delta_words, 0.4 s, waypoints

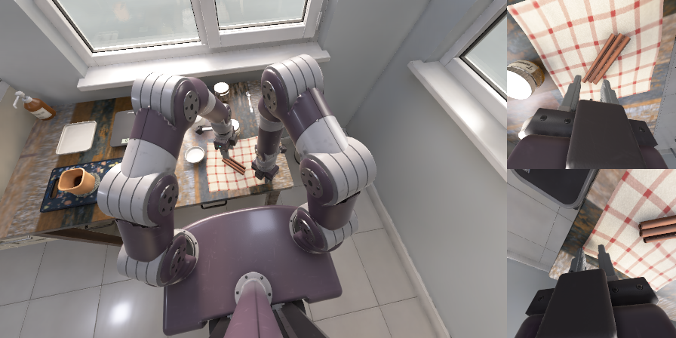R 44 724 322, 1 100 0, -80 0 60, 26. L -108 675 422, 0 100 0, -28 0 -96, 39. Base. Camera 1504, 0 89 45, 100 0 0

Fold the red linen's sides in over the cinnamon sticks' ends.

R down 4 L left 43 up 1 away 37 ccw 34 close 6 B500500500
